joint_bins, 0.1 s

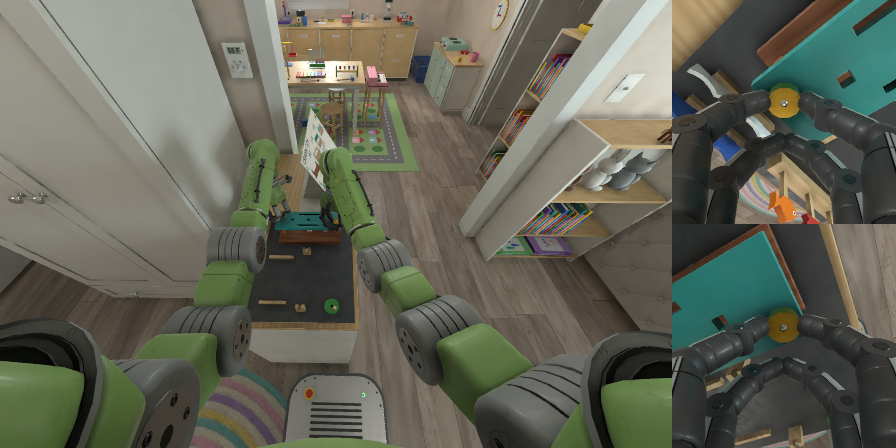R joints -21 45 14 49 127 142 -99, 619 11 121, -7 3 -100, -41 -91 0, 17, tips 18 -17 146, 18 17 146, -18 3 146, -18 -7 146. L joints 2 37 38 26 45 -130 95, 658 225 121, -6 4 -100, -63 -78 0, 17, tips 18 17 146, 18 -17 146, -18 -4 146, -18 6 146. Torso joints 733. Base. Camera 123 -8 754, 62 2 -79, 2 -100 -1

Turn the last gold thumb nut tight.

128 129 123 132 132 124 176 5 128 128 128 128 128 128 128 128 128 128 128 128 128 127 122 139 127 128 84 6 128 128 128 128 128 128 128 128 128 128 128 128 128 128 128 128
